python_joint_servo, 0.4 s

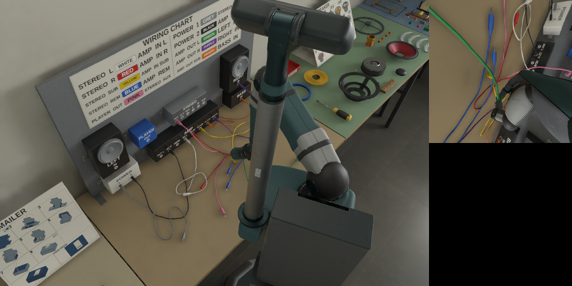R joints -48 63 123 -52 -82, 401 330 70, 79 -2 -62, -24 91 -34, 1, tips 18 34 106, 19 57 108, 7 45 63. Torso joints 803. Base. Camera -579 94 1326, 60 23 -77, 36 -93 0
arm.servo_j([-0.835, 1.108, 2.142, -0.912, -1.429])
arm.gripper.move(0.001)
arm.move_thumb(0.018, 0.034, 0.106)
arm.move_index(0.019, 0.057, 0.108)
arm.move_middle(0.007, 0.045, 0.063)
torso.move(0.803)
base.move(0.000, 0.000, 0.000)

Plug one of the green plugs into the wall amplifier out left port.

arm.servo_j([-1.087, 1.053, 2.094, -0.717, -1.604])
arm.gripper.move(0.000)
arm.move_thumb(0.019, 0.046, 0.100)
arm.move_index(0.020, 0.045, 0.101)
base.move(0.000, 0.000, 0.001)
